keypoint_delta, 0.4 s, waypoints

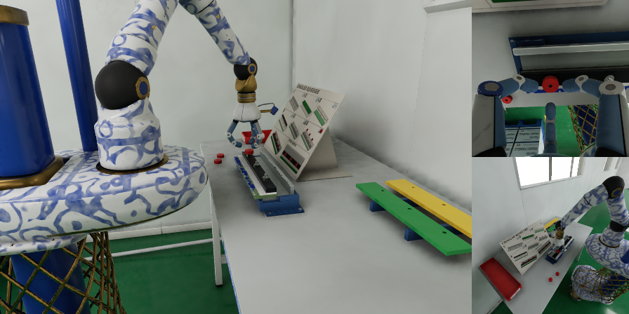R 30 309 1072, 1 100 0, -40 0 -92, 41, tips 0 -29 132, 25 14 133, -24 14 132. Base. Camera 406, -1 30 95, 100 4 0

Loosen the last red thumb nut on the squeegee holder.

R501520500495501490504501510t500506500i495497499m504497500 B500500500
